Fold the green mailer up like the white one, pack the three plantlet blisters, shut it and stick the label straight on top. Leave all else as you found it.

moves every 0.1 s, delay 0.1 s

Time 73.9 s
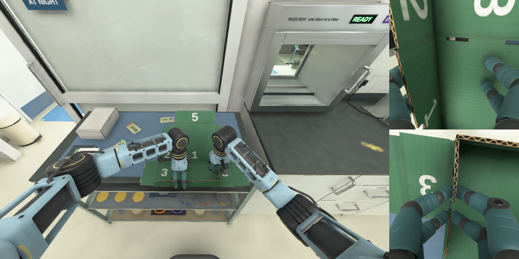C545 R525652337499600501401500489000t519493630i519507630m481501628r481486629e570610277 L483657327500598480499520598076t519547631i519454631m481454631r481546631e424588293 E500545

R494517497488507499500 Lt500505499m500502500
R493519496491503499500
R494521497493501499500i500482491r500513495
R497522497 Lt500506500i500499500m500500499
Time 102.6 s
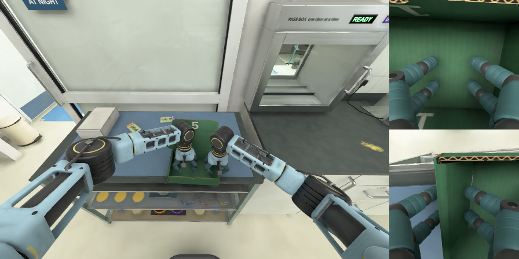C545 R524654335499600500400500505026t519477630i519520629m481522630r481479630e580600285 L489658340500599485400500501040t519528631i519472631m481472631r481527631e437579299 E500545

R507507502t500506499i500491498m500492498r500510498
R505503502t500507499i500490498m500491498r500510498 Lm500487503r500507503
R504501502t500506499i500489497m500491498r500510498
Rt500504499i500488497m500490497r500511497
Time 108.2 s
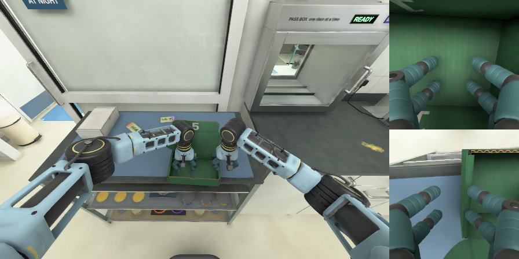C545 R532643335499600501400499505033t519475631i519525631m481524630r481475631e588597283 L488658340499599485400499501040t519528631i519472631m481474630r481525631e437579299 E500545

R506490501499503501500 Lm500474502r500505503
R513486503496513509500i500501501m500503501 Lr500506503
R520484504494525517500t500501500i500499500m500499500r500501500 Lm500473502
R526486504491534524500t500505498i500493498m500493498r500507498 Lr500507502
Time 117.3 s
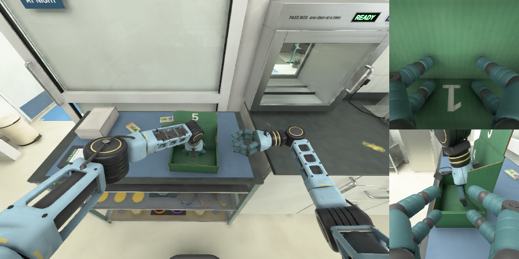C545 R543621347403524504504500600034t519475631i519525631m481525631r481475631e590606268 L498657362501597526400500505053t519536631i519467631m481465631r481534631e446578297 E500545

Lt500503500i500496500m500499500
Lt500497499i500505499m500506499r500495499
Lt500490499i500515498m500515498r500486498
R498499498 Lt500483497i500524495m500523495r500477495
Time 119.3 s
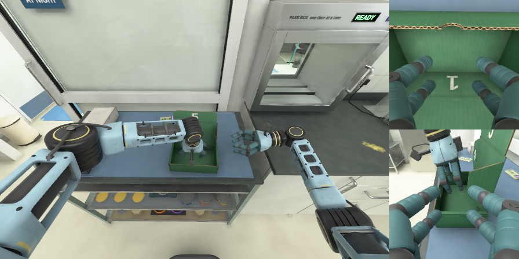C545 R543621346403524504504500600034t519475631i519525631m481525631r481475631e590607267 L497639348501596526400500505053t518534631i519465632m481466631r481534631e431568299 E500545

L443452469491498501500e443473486
L438452468490498501500
L438452468489498501500
L439452468489498501500
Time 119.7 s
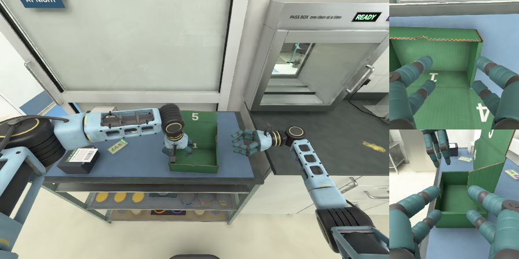C545 R543620346403524504504500600034t519475631i519525631m481525631r481475631e591606267 L480624338501598519400500503052t518534631i519465632m481466631r481534631e414560295 E500545

L440451469488498501500
L440450469488498501500
L440449469488498501500
L440449469489499501500e463483463
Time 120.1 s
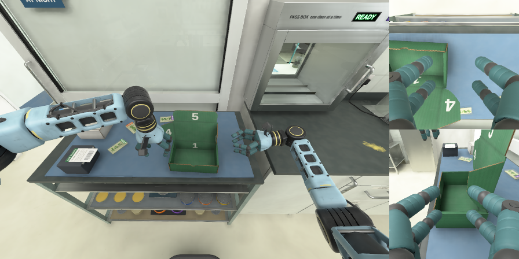C545 R543620347403524504504500600034t519475631i519525631m481525631r481475631e591606268 L461608328501600507400500501052t518534631i519465632m481466631r481534631e398554286 E500545

L440450469489499501500e467483462
L439452468490499501500
L438455467491499501500
L446463470493499501500
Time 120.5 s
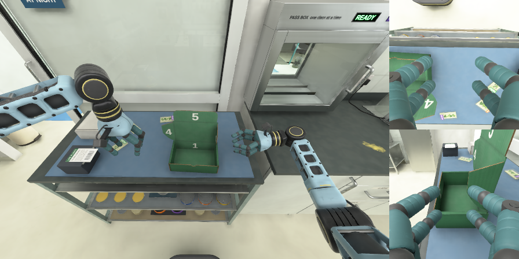C545 R543620347403524504504500600034t519475631i519525631m481525631r481475631e591606268 L443593319500600497400500499052t518534631i519465632m481466631r481534631e386549273 E500545

L464475479
L482488489
L494495496
hold
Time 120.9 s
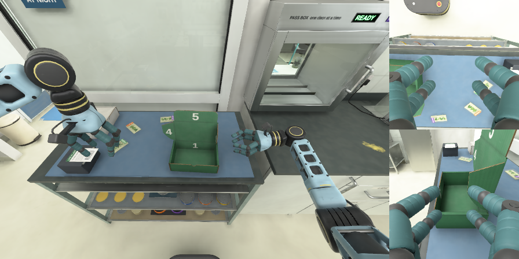C545 R543620347403524504504500600034t519475631i519525631m481525631r481475631e591607268 L431585313500600492400500499052t518534631i519465632m481466631r481534631e380548263 E500545

hold
hold
hold
L500499497
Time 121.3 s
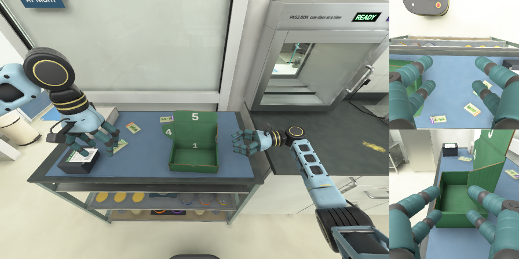C545 R543620347403524504504500600034t519475631i519525631m481525631r481475631e591606268 L431585312500600492400499499052t518534631i519465632m481466631r481534631e380548263 E500545

L500498496
L500498495
L500498495
hold
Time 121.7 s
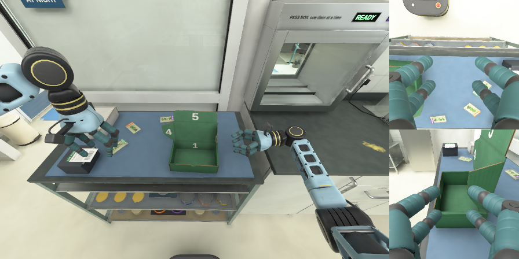C545 R543620347403524504504500600034t519475631i519525631m481525631r481475631e591606268 L431585312500600492400499499052t518534631i519465632m481466631r481534631e380548262 E500545

hold
hold
L500499499
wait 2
B501502494
B503505484
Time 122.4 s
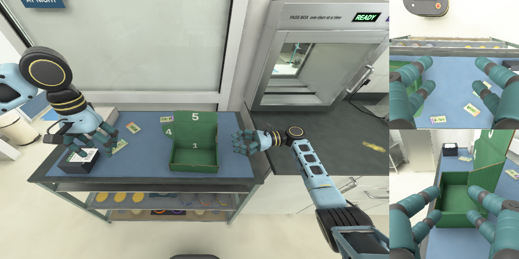C545 R543620347403524504504500600034t519475631i519525631m481525631r481475631e591606268 L431585311500600492400499499052t518534631i519465632m481466631r481534631e380548262 E500545

B505509472
B506512461
B508515451
B510518442
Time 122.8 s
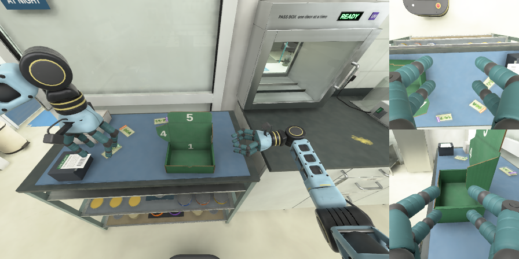C545 R543620347403524504504500600034t519475631i519525631m481525631r481475631e591606268 L431584311500600492400499499052t518534631i519465632m481466631r481534631e379548262 E500545

B512520434
B513522428
B514524422
B514525418
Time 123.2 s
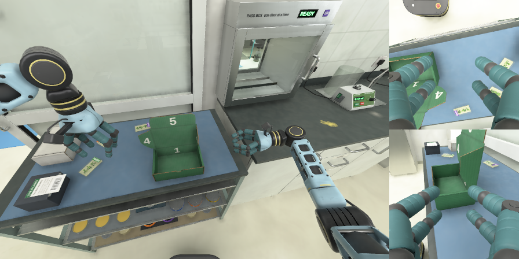C545 R543620347403524504504500600034t519475631i519525631m481525631r481475631e591606268 L431584311500600492400499499052t518534631i519465632m481466631r481534631e380548262 E500545

B515525416
B515525416
B516526416
B515525418
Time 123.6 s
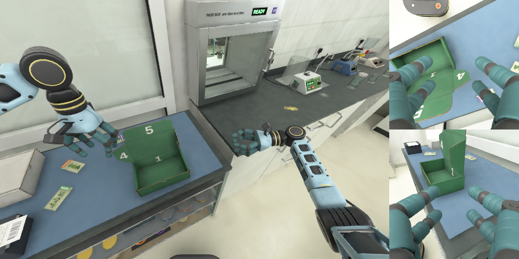C545 R543620347403524504504500600034t519475631i519525631m481525631r481475631e591606268 L431585311500600491400499499052t518534631i519465632m481466631r481534631e380548262 E500545

B514524422
B512521429
B511520436
B510517444
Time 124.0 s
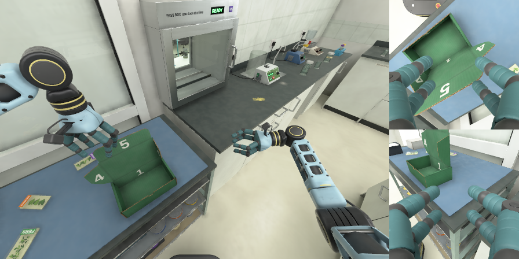C545 R543620347403524504504500600034t519475631i519525631m481525631r481475631e591606267 L431585311500600491400500499052t518534631i519465632m481466631r481534631e380548262 E500545

B508515452
B507511462
B505508474
B503505485
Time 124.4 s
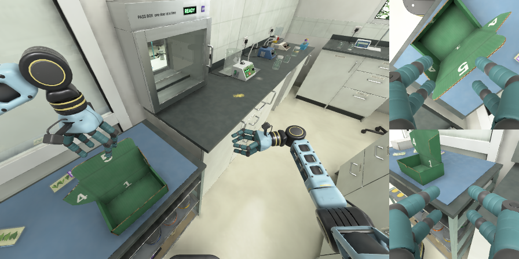C545 R543620347403524504504500600034t519475631i519525631m481525631r481475631e591606267 L431585311500600491400499499052t518534631i519465632m481466631r481534631e380548262 E500545

hold
hold
hold
hold
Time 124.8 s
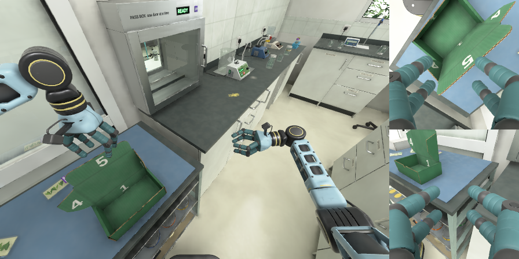C545 R543620346403524504504500600034t519475631i519525631m481525631r481475631e591607267 L431584311500600491400499499052t518534631i519465632m481466631r481534631e380548262 E500545

hold
L481502520
L462505539t500501500r500501500
L444513551
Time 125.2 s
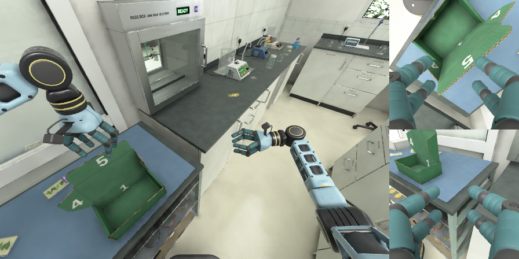C545 R543620347403524504504500600034t519475631i519525631m481525631r481475631e591606268 L430585312500600492400499499052t518534631i519465632m481466631r481534631e380548262 E500545

L435523550501502500500t500503500i500497499m500497500r500504500
L429534538502506500500
L426542524504511500500t500505500i500495500m500495500r500505500
L425547509505515500500i500497500
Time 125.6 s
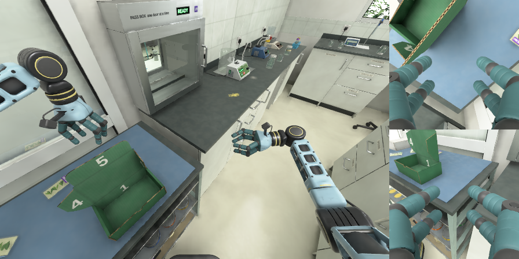C545 R543620347403524504504500600034t519475631i519525631m481525631r481475631e591606267 L412591328501600491400501501056t518536631i519464631m481464631r481536631e380551264 E500545

L426551497505517499500t500504500i500496500m500495500r500504500
L427553488505518499500r500503500
L429555483505517500500t500504500i500496500m500496500r500504500
L431556478505516500500t500503500
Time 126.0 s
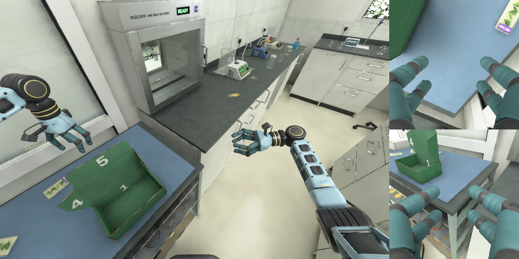C545 R543620347403524504504500600034t519475631i519525631m481525631r481475631e591607268 L388606330502600495402503518065t518541631i519460631m481459631r481540631e377555256 E500545

L432556475505516500500t500503500i500496500m500497500r500504500
L434557472505516500500
L436559472505516500500m500498500
L439562473505517501500t500501500
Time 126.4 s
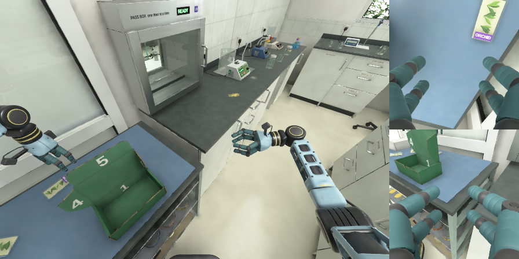C545 R543620347403524504504500600034t519475631i519525631m481525631r481475631e591606268 L367625323503600499406503535072t518544631i519456631m481456631r481544631e374558248 E500545

L444561477505517501500
L459545483504513501500
L477525490
L491509495
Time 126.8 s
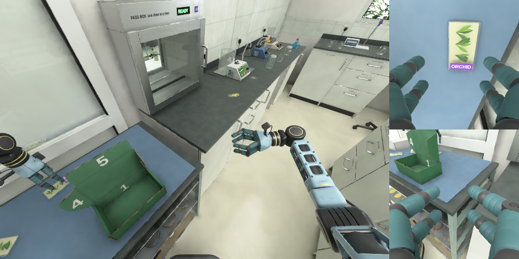C545 R543620347403524504504500600034t519475631i519525631m481525631r481475631e591606268 L349644316504600503414502551073t518545631i519455631m481456631r481545631e375562247 E500545

hold
hold
hold
L500510500
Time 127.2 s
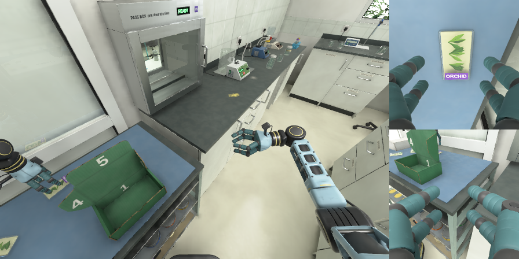C545 R543620347403524504504500600034t519475631i519525631m481525631r481475631e591606268 L347646315503600504415501553073t518545631i519455631m481455631r481545631e375562247 E500545

L499520501501500501500
L499527501
L499527500
L499524500
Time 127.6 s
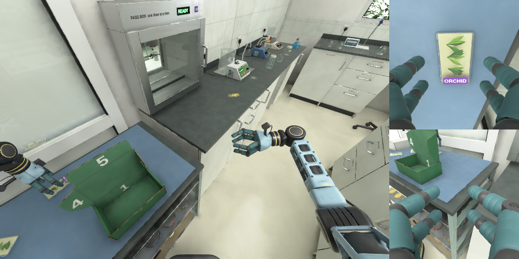C545 R543620347403524504504500600034t519475631i519525631m481525631r481475631e591606268 L346651315503600505415500553073t518545631i519455631m481455631r481545631e375564250 E500545

L500520499
L501514499
hold
hold
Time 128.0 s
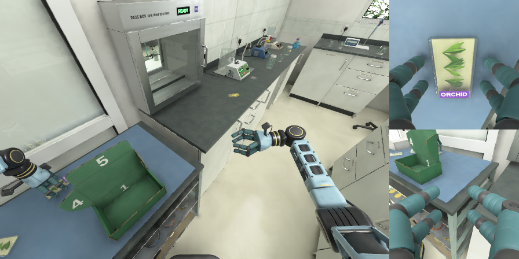C545 R543620347403524504504500600034t519475631i519525631m481525631r481475631e591606268 L346658315503600505415500553074t518545631i519455631m481455631r481545631e377567253 E500545

Lt500494500i500506500m500507500r500493500
Lt500488500i500512500m500512500r500488500
Lt500492500i500507500m500506500r500493500
Lt500496500i500508500m500506500r500494500
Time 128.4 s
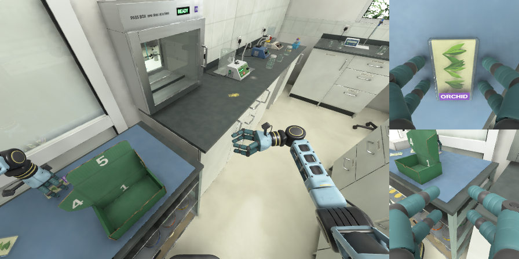C545 R543620347403524504504500600034t519475631i519525631m481525631r481475631e591606268 L346659315502600505415500553067t518541631i519457631m481461631r481540631e377568253 E500545

Lt500496500i500510500m500507500r500493500
hold
Lt500495499i500510499m500507499r500493499
hold
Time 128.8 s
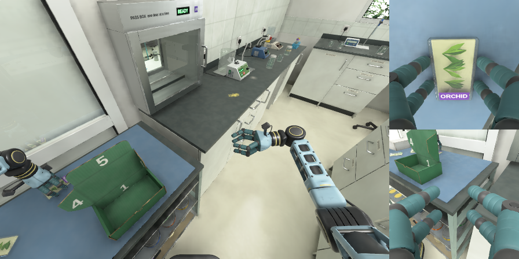C545 R543620347403524504504500600034t519475631i519525631m481525631r481475631e591606268 L346659315502600505415500553056t518535631i519463631m481465631r481535631e377567253 E500545

hold
Lt500498500i500507500
hold
R504493494505494497500 L500491499
R509483487515482492500 L500476499
R514473479524471487500 L510459502500499500500
R518469475530465484500e515471522 L528447507500497500500
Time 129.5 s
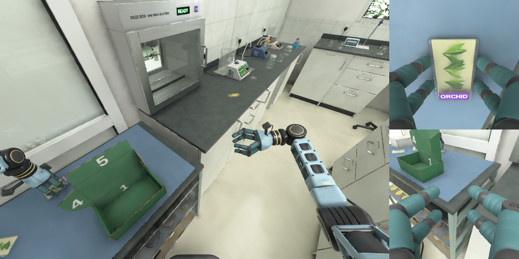C545 R544619345404527500499496600034t519475631i519525631m481525631r481475631e592605269 L346657315502600505415500553055t518535631i519464631m481465631r481535631e376567252 E500545

R519468473531462481500e524462519 L546441512500495500500
R520468473531462479500e531454515 L555438515500493500500
R520468473530462477500e535447511 L559438516500491500500
R520468471530463476500e536443505 L559438516500490500500
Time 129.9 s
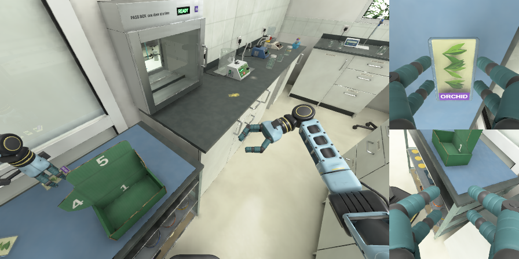C545 R549609337416549476458468585034t519475631i519525631m481525631r481475631e599595275 L357640319502600505413499550055t518535631i519464631m481465631r481535631e374560245 E500545

R520468469529463474500e535441499 L559439515500490499500
R520467468529465472500e532440495 L559439514500490499500
R521466467528466470500e526444493 L561440513500490499500
R521466466527468468500e522449489 L562440513500490499500
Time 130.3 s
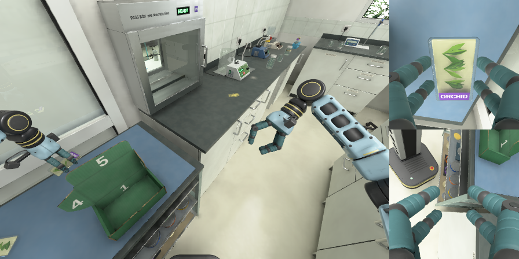C545 R556600328445578469421463548034t519475631i519525631m481525631r481475631e610577275 L375621324501600505408499540055t518535631i519464631m481465631r481535631e374558244 E500545

R522466464526471467500e519455485 L564442512499490499500
R524465460523474468500e517459482 L566444510499489499500
R521471465518481474500e514468482 L569448508499488500500
R515481475511488483500e508481488 L573453505500487500500
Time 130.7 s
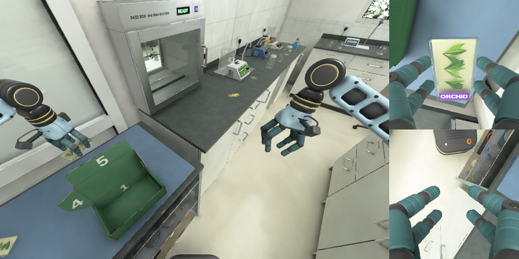C545 R563590318485598484402486510034t519475631i519525631m481525631r481475631e617562270 L395602329501600505404499529055t518535631i519464631m481465631r481535631e375556251 E500545

L576461502500486500500
L579469500500486499500e521489541
L582479499500486499500e524488541
L584486497500486499500
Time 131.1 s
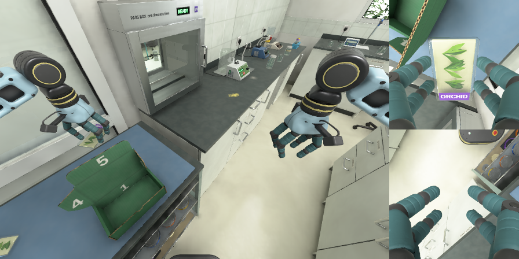C545 R567585313500600493400500499034t519475631i519525631m481525631r481475631e619557267 L418589331500600506401499514055t518535631i519464631m481465631r481535631e380553264 E500545

L585493496500488499500
L586496496500492499500
L572499497
L547500498500498499500
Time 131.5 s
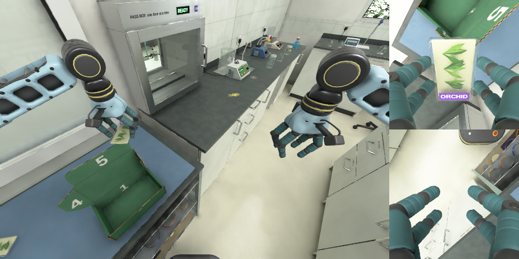C545 R567585312501600493400500499034t519475631i519525631m481525631r481475631e619557267 L444585330499600506400499501055t518535631i519464631m481465631r481535631e390549278 E500545

hold
L506500498
hold
hold
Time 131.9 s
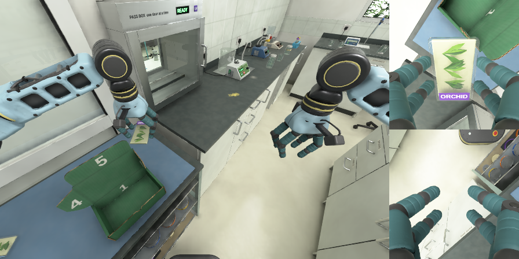C545 R567585312500600493400500499034t519475631i519525631m481525631r481475631e619557267 L456585330499600506400499499055t518535631i519464631m481465631r481535631e396549284 E500545

hold
hold
R501499499 L501500500
R501499499 L501500500
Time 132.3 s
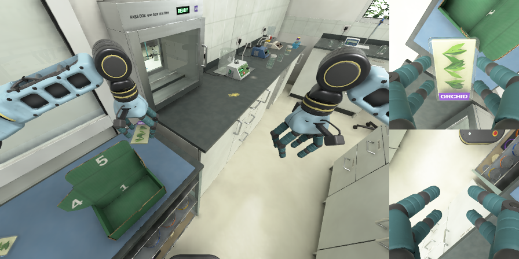C545 R567585312500600493400500499034t519475631i519525631m481525631r481475631e619557267 L456585330499600506400499499055t518535631i519464631m481465631r481535631e396549284 E500545

L500500500
hold
hold
B500500502
B500502507
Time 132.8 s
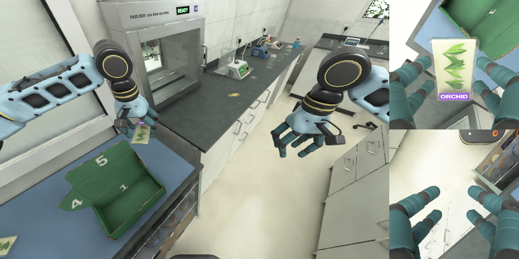C545 R567584312500600493400500499034t519475631i519525631m481525631r481475631e619557267 L456585330499600506400499499055t518535631i519464631m481465631r481535631e396549284 E500545

B499504514
B498507522
B498509530
B498512538
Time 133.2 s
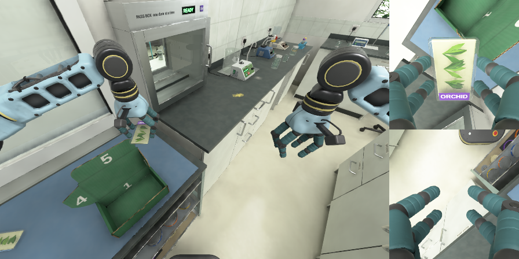C545 R567585312500600493400500499034t519475631i519525631m481525631r481475631e618556267 L456585330499600505400499499055t518535631i519464631m481465631r481535631e395549284 E500545

B497514545
B496516552
B496517558
L499499498 B495519564
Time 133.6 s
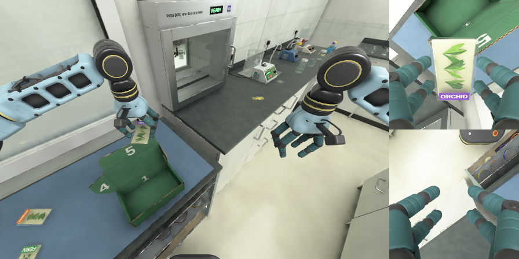C545 R567585312500600493400500499034t519475631i519525631m481525631r481475631e619556266 L456585330499600505400499499055t518535631i519464631m481465631r481535631e396549284 E500545

R499499498 B495520569
B494522574
B494523578
B493525582
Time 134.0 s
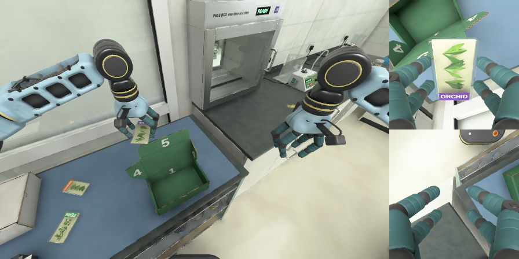C545 R567585312500600493400500499034t519475631i519525631m481525631r481475631e619556267 L456585330499600506400499499055t518535631i519464631m481465631r481535631e396549284 E500545

B494525585
B493526587
B493526588
B493527589
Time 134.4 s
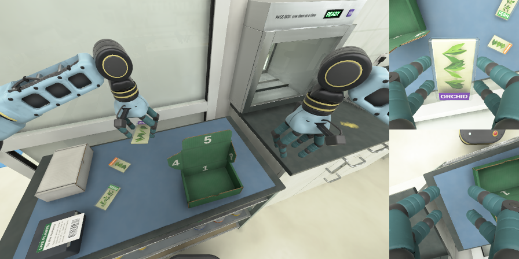C545 R568584312500600493400500499034t519475631i519525631m481525631r481475631e619556266 L456585330499600506400499499055t518535631i519464631m481465631r481535631e396549284 E500545

B493526590
B493526589
B493526587
B493526585
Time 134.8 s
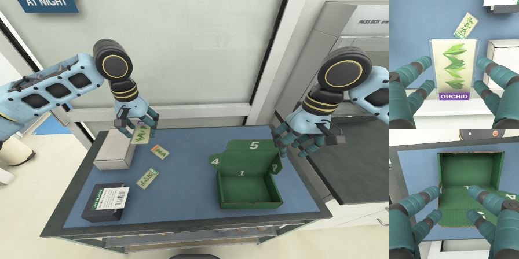C545 R568584312500600493400500499034t519475631i519525631m481525631r481475631e619556266 L456585330499600505400500499055t518535631i519464631m481465631r481535631e396549283 E500545

B493525583
B494523579
B494522574
B494521570
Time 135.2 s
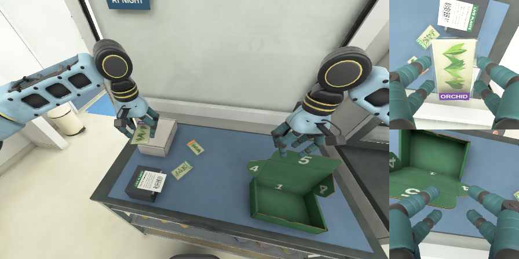C545 R568584312501600493400500499034t519475631i519525631m481525631r481475631e620556266 L457585330500600506400500499055t518535631i519464631m481465631r481535631e397549284 E500545

B495519565
B496517559
B497516552
B497514546
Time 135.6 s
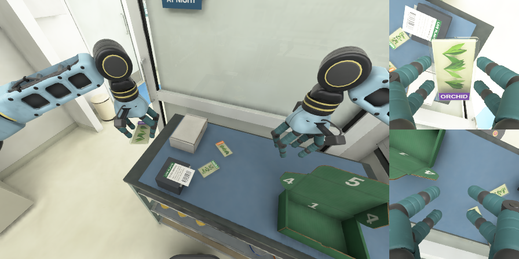C545 R568584312501600493400501499034t519475631i519525631m481525631r481475631e620557267 L457585330500600506400500499055t518535631i519464631m481465631r481535631e397549284 E500545

B497512539
B498509532
B499507524
B499504516
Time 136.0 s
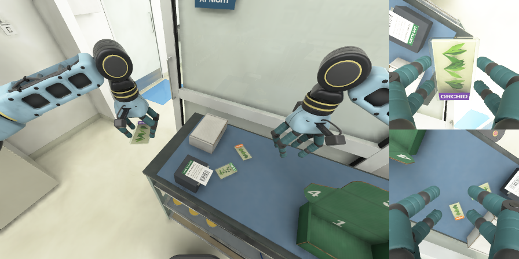C545 R568584312501600493400501499034t519475631i519525631m481525631r481475631e620556267 L457585330500600506400500499055t518535631i519464631m481465631r481535631e397549284 E500545

B499502508
hold
hold
hold
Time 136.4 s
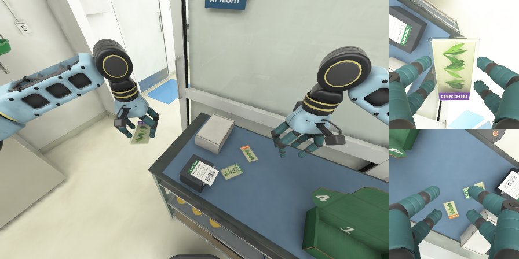C545 R568584312501600493400500499034t519475631i519525631m481525631r481475631e619557267 L456585330500600506400500499055t518535631i519464631m481465631r481535631e397549284 E500545

hold
hold
R498509518501498500500e495499510
R498519536502495501500t500499500i500501500m500501500r500499500e490502517
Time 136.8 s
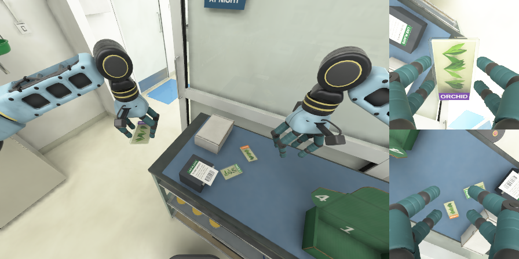C545 R568584312500600493400500499034t519475631i519525631m481525631r481475631e619557267 L456585330499600506400499499055t518535631i519464631m481465631r481535631e396549284 E500545

R498529546503493501500e487505521
R499533545503493501500t500496500i500504500m500504500r500496500e487506520
R500536540504493500500e488510517
R502537536504493500500t500495500i500506500m500506500r500494500e490512513
